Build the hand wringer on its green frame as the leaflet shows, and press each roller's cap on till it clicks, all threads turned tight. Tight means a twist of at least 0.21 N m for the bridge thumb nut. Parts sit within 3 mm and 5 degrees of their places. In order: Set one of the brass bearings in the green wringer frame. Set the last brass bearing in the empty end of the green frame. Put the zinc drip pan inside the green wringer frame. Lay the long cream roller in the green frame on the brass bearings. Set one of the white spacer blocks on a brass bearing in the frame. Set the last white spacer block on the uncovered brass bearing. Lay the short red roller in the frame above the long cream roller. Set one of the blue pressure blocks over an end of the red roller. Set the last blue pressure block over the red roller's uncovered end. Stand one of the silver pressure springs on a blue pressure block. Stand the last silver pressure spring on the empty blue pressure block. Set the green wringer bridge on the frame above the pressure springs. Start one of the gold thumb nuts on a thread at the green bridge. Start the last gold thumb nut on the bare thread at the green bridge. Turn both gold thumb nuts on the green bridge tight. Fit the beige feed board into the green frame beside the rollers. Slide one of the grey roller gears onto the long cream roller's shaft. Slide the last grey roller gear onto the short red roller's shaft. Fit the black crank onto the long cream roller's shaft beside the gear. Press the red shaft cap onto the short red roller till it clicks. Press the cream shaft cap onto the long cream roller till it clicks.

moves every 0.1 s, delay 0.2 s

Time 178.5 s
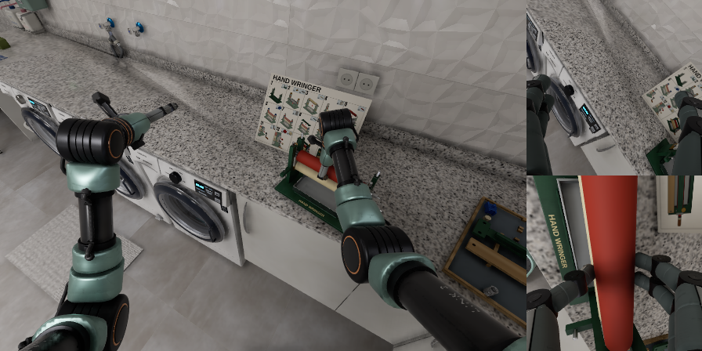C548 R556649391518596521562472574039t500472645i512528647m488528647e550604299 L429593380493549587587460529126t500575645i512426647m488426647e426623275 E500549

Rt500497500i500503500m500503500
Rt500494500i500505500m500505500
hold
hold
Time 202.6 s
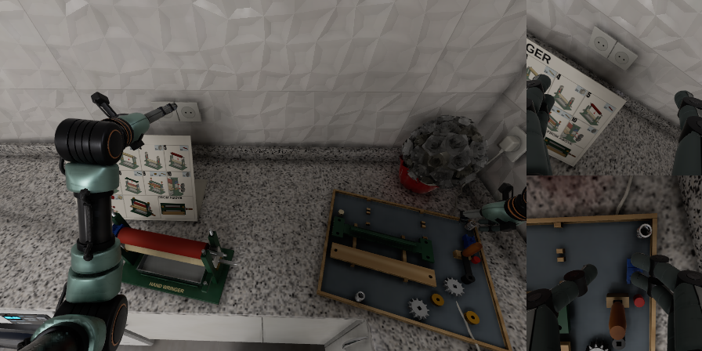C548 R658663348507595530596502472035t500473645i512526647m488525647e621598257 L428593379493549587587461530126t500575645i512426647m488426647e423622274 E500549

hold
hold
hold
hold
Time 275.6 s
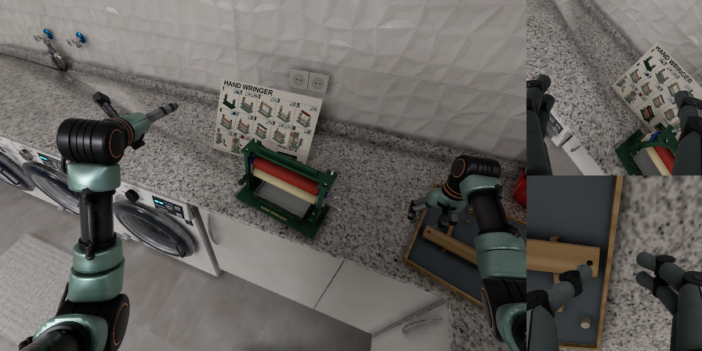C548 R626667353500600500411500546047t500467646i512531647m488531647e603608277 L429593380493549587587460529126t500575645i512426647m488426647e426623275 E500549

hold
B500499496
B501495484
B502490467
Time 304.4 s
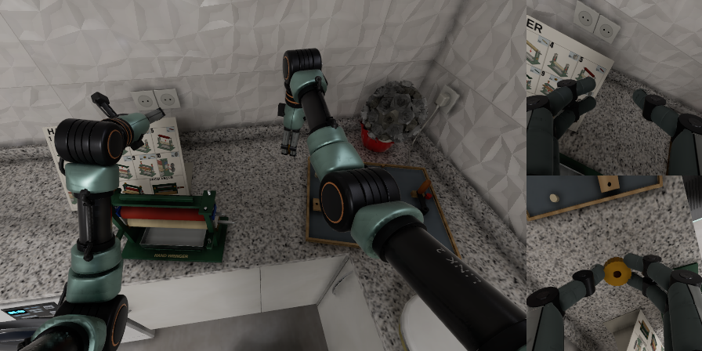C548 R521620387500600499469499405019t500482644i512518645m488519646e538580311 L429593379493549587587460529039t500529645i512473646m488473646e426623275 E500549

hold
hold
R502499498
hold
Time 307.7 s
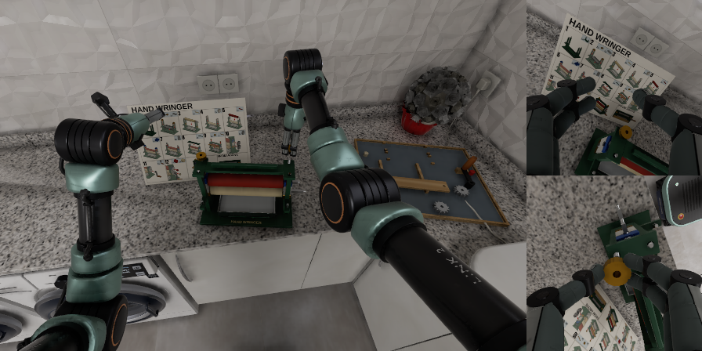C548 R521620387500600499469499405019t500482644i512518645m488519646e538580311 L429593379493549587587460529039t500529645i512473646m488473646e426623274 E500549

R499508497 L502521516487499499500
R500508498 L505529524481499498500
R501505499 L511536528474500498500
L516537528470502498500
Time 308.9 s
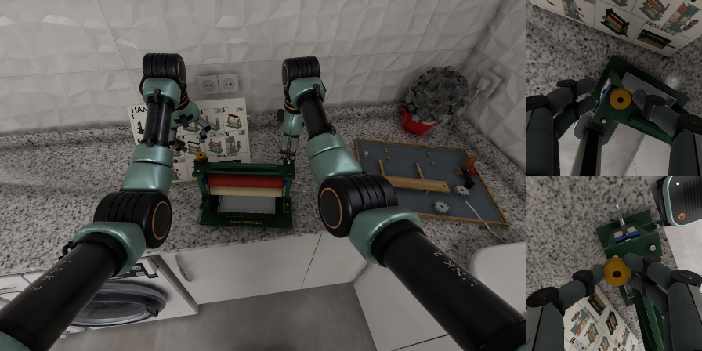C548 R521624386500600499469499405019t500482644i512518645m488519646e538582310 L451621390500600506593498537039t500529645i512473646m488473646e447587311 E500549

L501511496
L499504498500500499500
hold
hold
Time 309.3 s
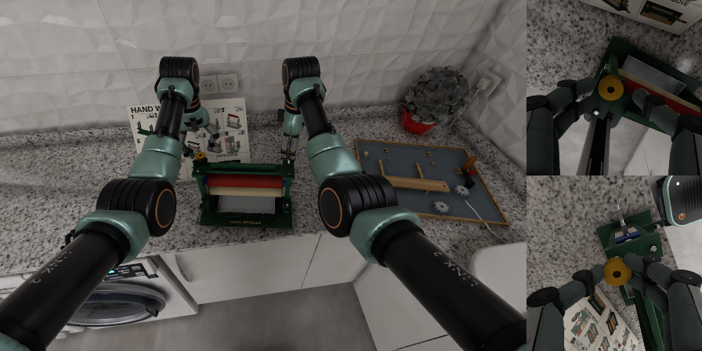C548 R521624386500600499469499405019t500482644i512518645m488519646e538582310 L454625389500600500593500536039t500529645i512473646m488473646e448586311 E500549

L501499498
hold
R501500498501499500500
R500502498
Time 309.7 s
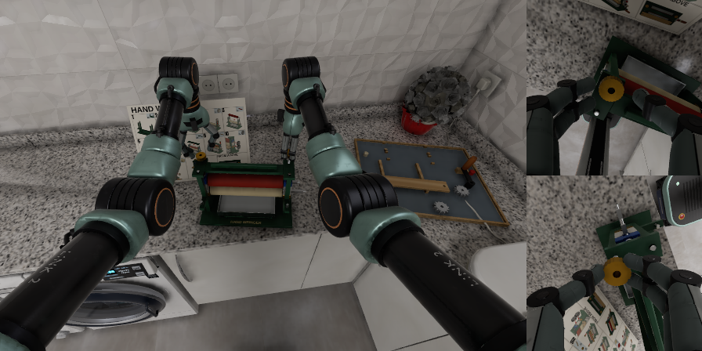C548 R521624386500600499469499405019t500482644i512518645m488519646e538582310 L453625389500600500593500536039t500529645i512473646m488473646e448586311 E500549

R500504498
R501504499
R501505499
R501505499
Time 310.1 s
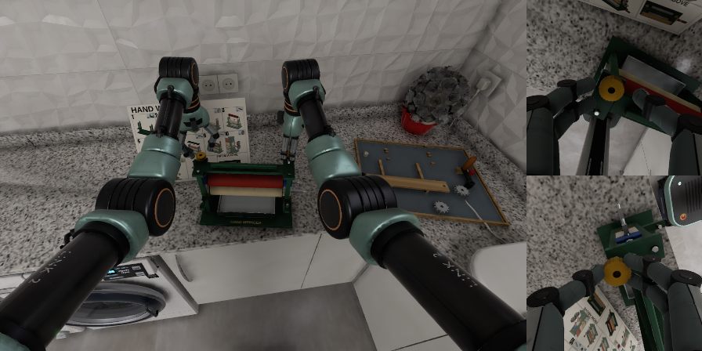C548 R521626387500600500470500405019t500482644i512518645m488519646e538583309 L454625389500600500593500536039t500529645i512473646m488473646e448586311 E500549

R501505498
R501505497
R501499498
R500498498500500500500
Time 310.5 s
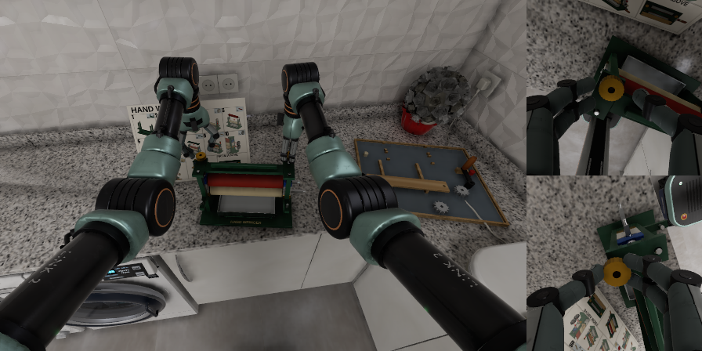C548 R521627387500600501470500405019t500482644i512517645m488519646e538583310 L454625389500600500593500536039t500529645i512473646m488473646e448586312 E500549

hold
hold
R501499497i500485495m500478491
hold
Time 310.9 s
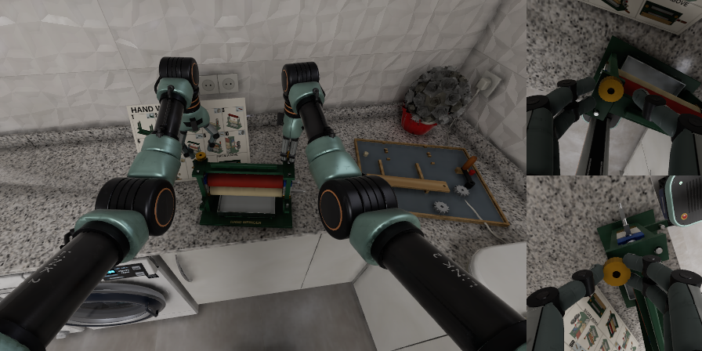C548 R521627387500600500470500405019t500482644i512517645m488519646e538583309 L454625389500600500593500536039t500529645i512473646m488473646e448586311 E500549

hold
R500497498
R500494498
R500492498
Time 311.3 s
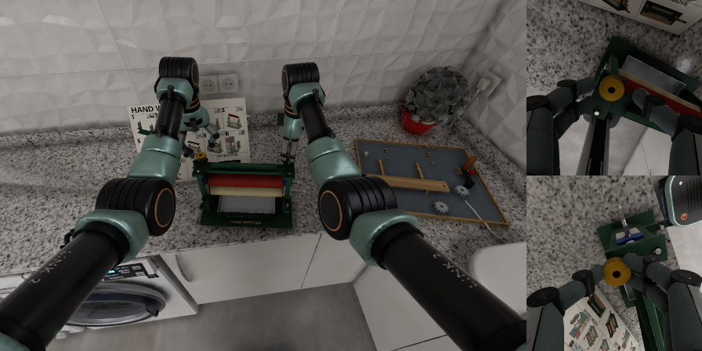C548 R521627387500600500470500405019t500482644i512517645m488519646e538583309 L454625389500600500593500536039t500529645i512473646m488473646e448586311 E500549

R501491498
R501492498
hold
hold
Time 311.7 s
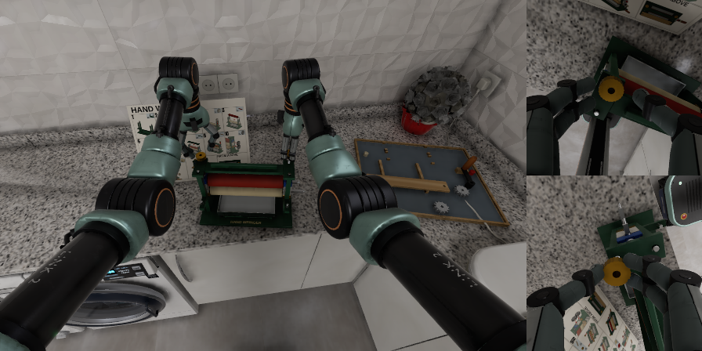C548 R521624387500600501470500405019t500482644i512517645m488519646e538582310 L454625389500600500593500536039t500529645i512473646m488473646e448586311 E500549

hold
R500500498
R500502497
R500504496
R500505496
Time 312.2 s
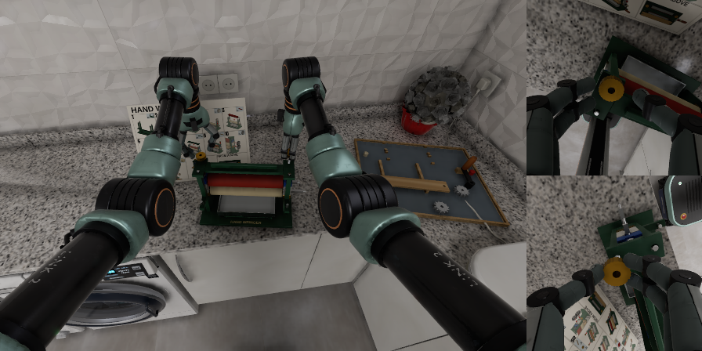C548 R521624387500600500470500405019t500482644i512517645m488519646e538582309 L454625389500600500593500536039t500529645i512473646m488473646e448586311 E500549

R500505497
R500505498
R500505498
R501505498
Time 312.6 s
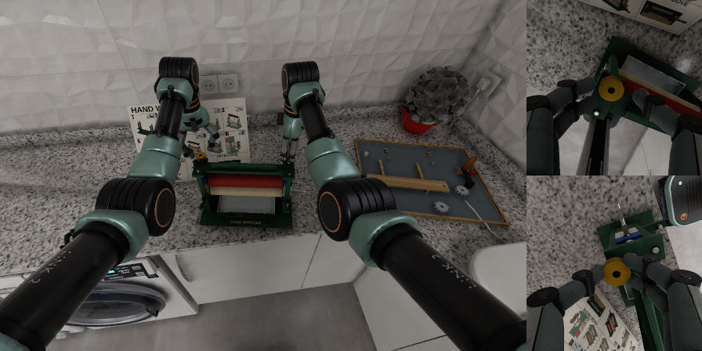C548 R521627386500600500470500405019t500482644i512517645m488519646e538584309 L454625389500600500593500536039t500529645i512473646m488473646e448586311 E500549

R501504498
R501504498
R500504498
R500505498
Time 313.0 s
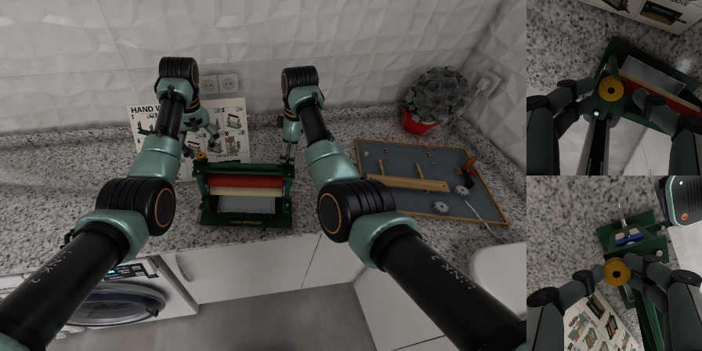C548 R521629386500600500470500405019t500482645i512517645m488519646e538584309 L454625389500600500593500536039t500529645i512473646m488473646e448586311 E500549

R500499498
hold
hold
hold
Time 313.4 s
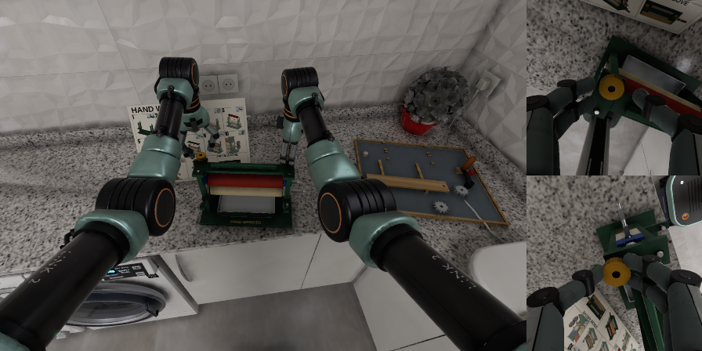C548 R521629387500600500470500405019t500482645i512517645m488519646e538584309 L454625389500600500593500536039t500529645i512473646m488473646e448586312 E500549

hold
hold
R500499498500513500500t500522490i500486495m500480492 L500502498
R500499498500528500500t500520492i500488496m500481493 L500505498
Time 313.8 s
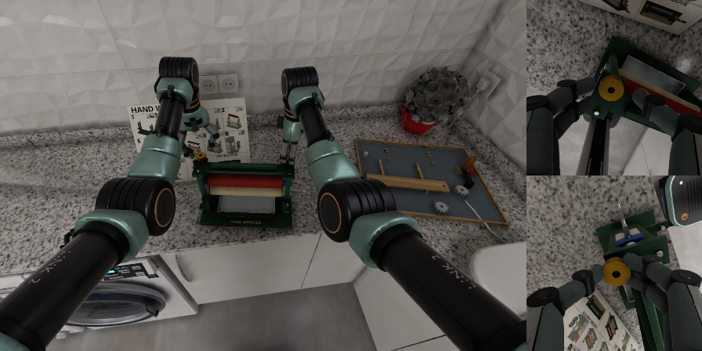C548 R521629386500600500470500405019t500482645i512517645m488519646e538584309 L453625389500600500593500536039t500529645i512473646m488473646e448586311 E500549

R500499498500541500500t500518492i500489496m500483493 L500507498
R500499498500549500500t500517493i500490497m500483494 L499507498
R501499498500553500500t500516494m500484494 L499507498
R501499498500555500500i500491497m500485494 L499506498
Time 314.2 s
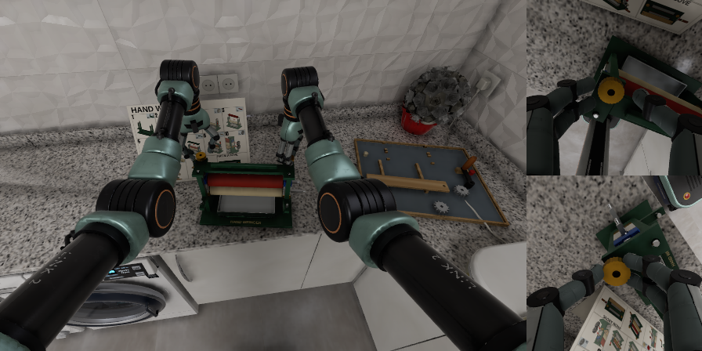C548 R521629386500600500426500432019t500481645i512517646m488519646e538584309 L453628389500600500593500536039t500529645i512473646m488473646e448587311 E500549

R501499498500555500500t500515494 L500503498
R501499498501556500500i500492497m500486495
R501499499501556500500
R501499499500555500500t500514494
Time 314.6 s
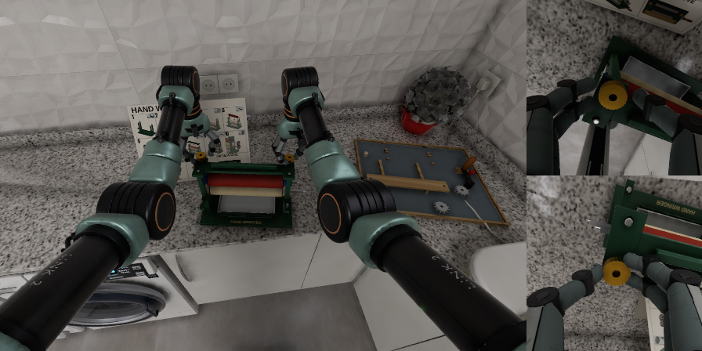C548 R521629386500600500400500495020t500481645i512517646m488519646e538585309 L453630389500600500593500536039t500529645i512473646m488473646e448588311 E500549

R501499499500555500500
R501499499500556500500t500515494
R501499499500555500500
R502499499500556500500
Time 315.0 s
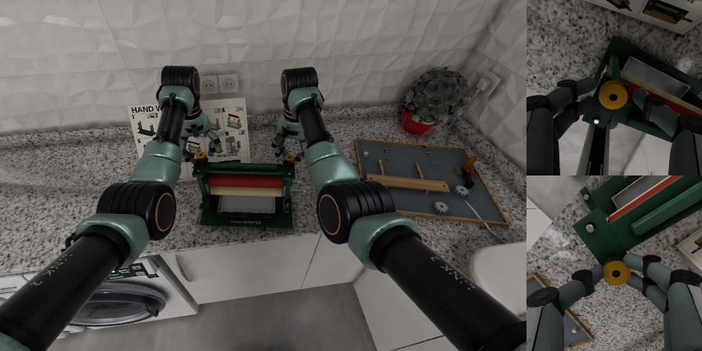C548 R521629386500600500425500567020t500481645i512518646m488519646e538585309 L453630389500600500593500536039t500529645i512473646m488473646e448588311 E500549

R502499499500556500500
R502499499500555500500
R502499499500555499500
R502499499500556499500
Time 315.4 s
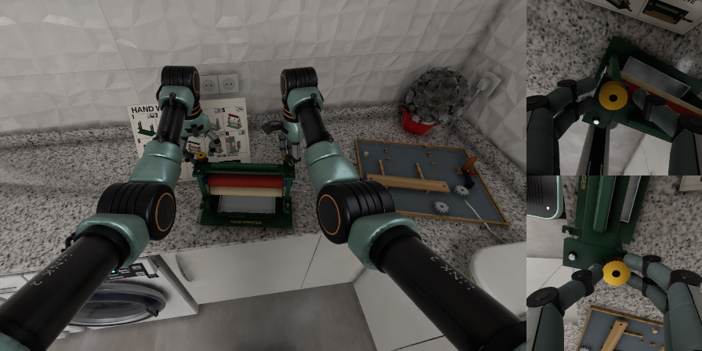C548 R520629386500600500495500600020t500481645i512517646m488519646e538585309 L453630389501600500593499536039t500529645i512473646m488473646e448588311 E500549

R503499498500555500500
R503499498501555500500
R503499498500556500500
R503499498500555500500
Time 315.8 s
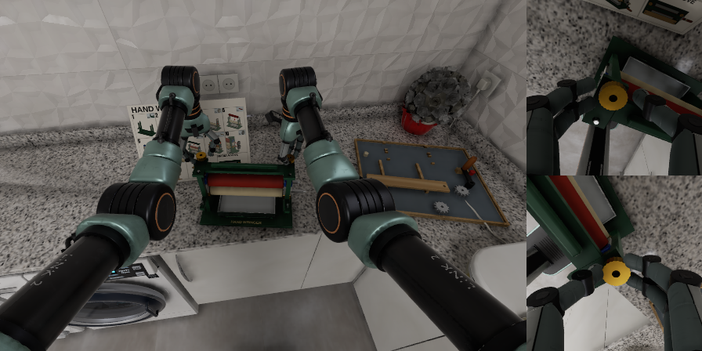C548 R520629386500600500567500574020t500481645i512517645m488519646e538584308 L453630389501600500593500536039t500529645i512473646m488473646e448588310 E500549

R503499498500556500500
R503499498500555500500
R503499497500556500500
R502499497500556500500
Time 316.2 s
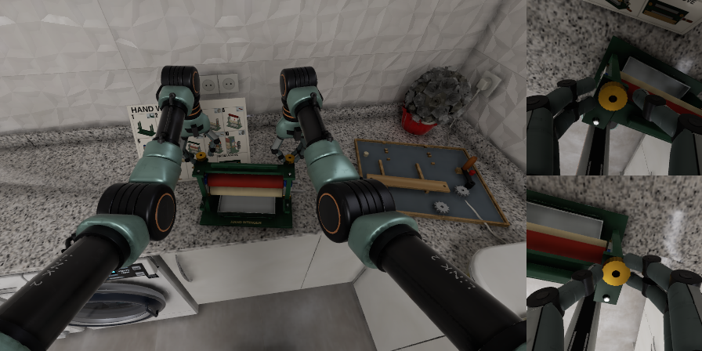C548 R520629386500600500600500505020t500481645i512517645m488519646e538584309 L453630389501600500593500536039t500529645i512473646m488473646e448588310 E500549

R502499497499556500500
R502499497499554500500t500516493i500491497
R502499497500546500500
R501499497500536500500
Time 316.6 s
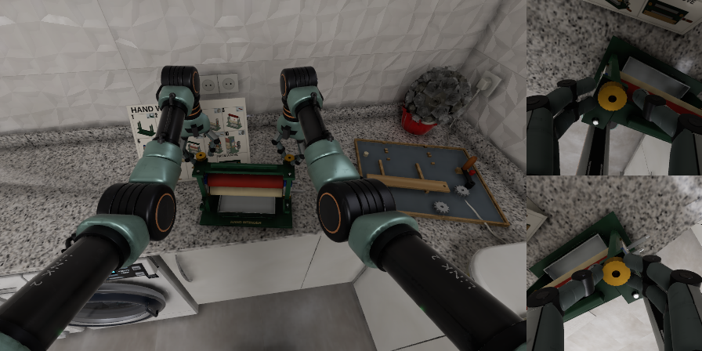C548 R520629386500600500573500432020t500481645i512517645m488519646e538584309 L453630389500600500593500536039t500529645i512473646m488473646e448588310 E500549

R501499497500520500500
R501499497500507500500t500517493
hold
Rm500485495
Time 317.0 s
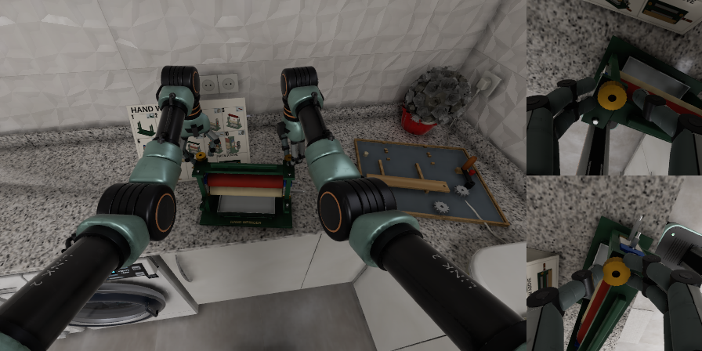C548 R520630386499600500539500408020t500481645i512517645m488519646e538584309 L453630389500600500593500536039t500529645i512473646m488473646e448588310 E500549

hold
hold
hold
L501498497
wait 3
R500499497500494500500t500509497i500496499m500493498 L501498498500499500500t500498500i500501500m500501500
R500499497500487500500t500499500i500499500m500499500 L501498498500498501500t500489497i500508498m500508498
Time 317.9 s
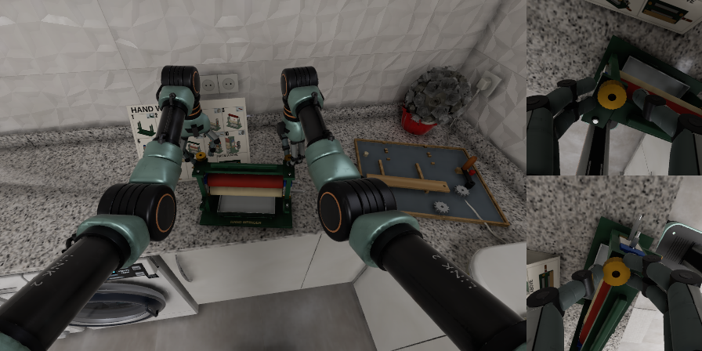C548 R520630386500600500539500408020t500481645i512517645m488519646e538584309 L453630388500600500593500536039t500529645i512473646m488473646e448588310 E500549

R500499497500476500500t500499500i500501500m500502500 L501498498500496501500t500497500i500502500m500502500
R500499497500465500500t500498500i500502500m500503500 L500499498500495500500t500488497i500509498m500509498
R500499497500455500500t500498500i500503500m500503500 L500499498501493499500t500503501i500499501m500499501
R500499497500447500500 L500499498501491500500t500503501
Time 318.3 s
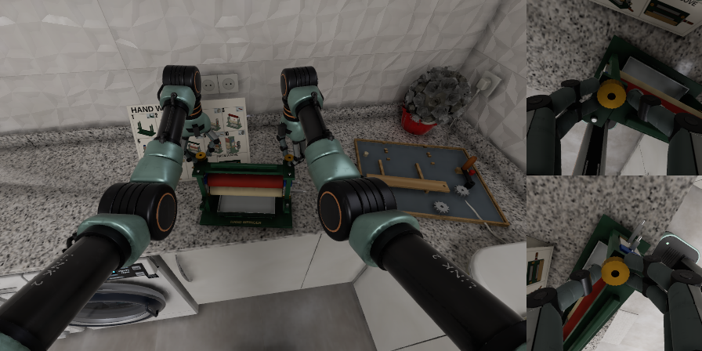C548 R520630386500600500565500424024t500478645i512519646m488520646e538584309 L454630389500600500592500540028t500522644i512477646m488477646e448588310 E500549

R500499497500444500500 L500499498500491500500t500506502
R501499497500443500500t500499500i500502500m500501500 L501499498500491500500t500503501
R501499498501443500500m500501500 L500499499500491500500
R501498498501443500500t500499500m500501500 L500499498500491500500
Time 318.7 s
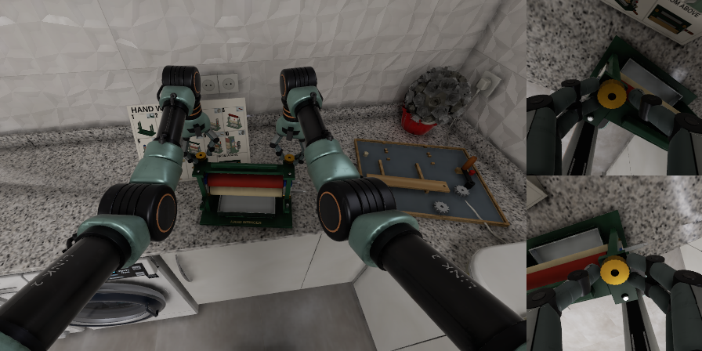C548 R520630386500600499600500502028t500476645i512522646m488522646e537584309 L454630389500600500585500553032t500525645i512476646m488476646e448588310 E500549

R501499497500444500500i500501500m500501500 L500498498500491500500
R501499497500443500500t500499500i500501501 L500499498500491500500
R501499497500442500500 L500499498500491500500
R501499498500443500500 L501499498500491500500
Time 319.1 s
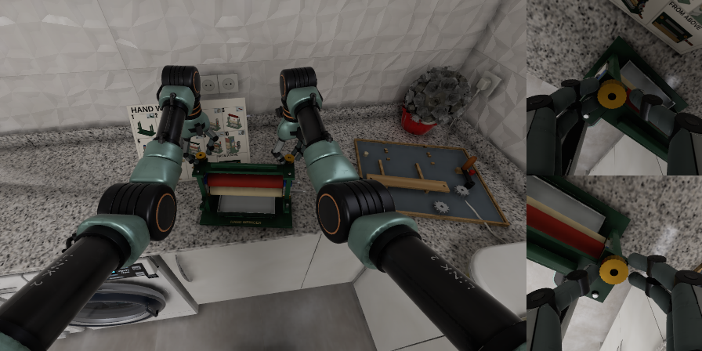C548 R520630386500600500567499574030t500476645i512523646m488523646e537585308 L453630389500600500577500564032t500525645i512476646m488476646e448588310 E500549

R501499498500443500500 L501499498500491500500
R501499498500444500500 L500498498500491500500
R501499498500444500500 L500498498500491500500
R501499498500444500500 L500498499501491500500
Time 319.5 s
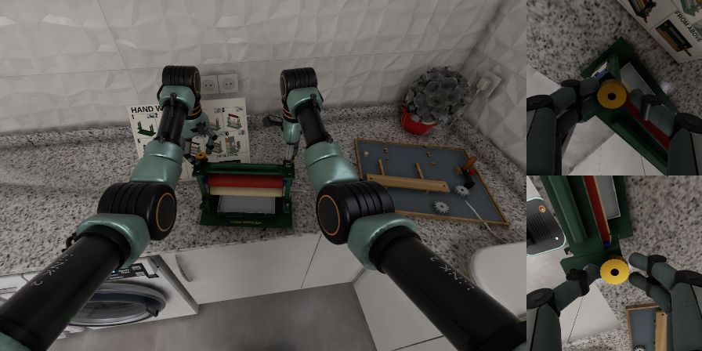C548 R520630386500600500502500600031t500475645i512523647m488523646e537585308 L454630389500600500569500572032t500525645i512476646m488476646e448588310 E500549

R501498498500443500500 L500499499501491500500
R502499498500443500500 L500499498500491500500
R501499498500443500500 L500499497500491500500
R501499498500443500500 L500499498500491500500
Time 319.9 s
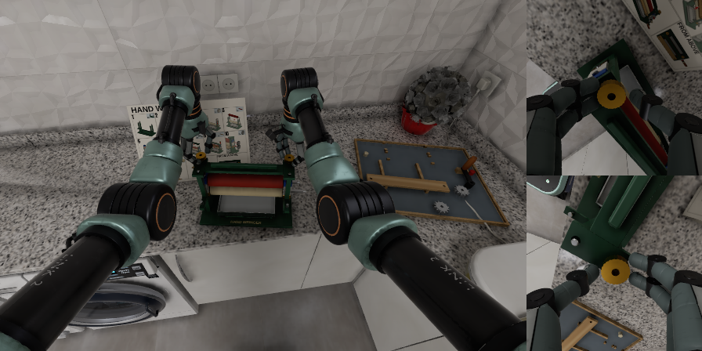C548 R521630386500600500430500571031t500475645i512523647m488523646e538585308 L453630389500600500559500581032t500525645i512476646m488476646e448588310 E500549

R501498498500443500500 L501499498500491500500
R501498499500443500500 L501499498500491500500
R500499499500444500500 L500499498500491500500
R500499499500444500500 L500499498500492500500
